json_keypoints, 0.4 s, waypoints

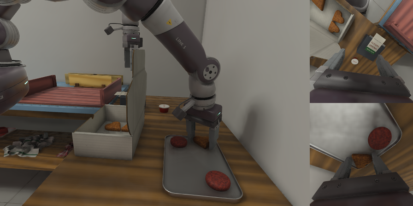R 638 -165 25, 20 10 -97, -43 90 1, 62. L 498 168 211, 0 0 -100, 0 100 0, 94. Base. Camera 326 -541 284, 36 88 -30, 93 -36 4
{"right": {"points": [614.3, -177.2, 142.1, 656.0, -202.2, 24.9, 621.0, -127.9, 25.4]}, "left": {"points": [498.6, 167.8, 331.4, 498.3, 224.8, 211.5, 498.3, 110.8, 211.4]}, "base": [0.0, 0.0, 0.000]}

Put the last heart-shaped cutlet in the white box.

{"right": {"points": [614.7, -181.7, 136.5, 655.6, -205.4, 19.4, 621.9, -133.8, 19.8]}, "left": {"points": [498.7, 167.6, 331.4, 498.4, 224.6, 211.4, 498.4, 110.6, 211.4]}, "base": [-0.1, 0.2, 0.000]}
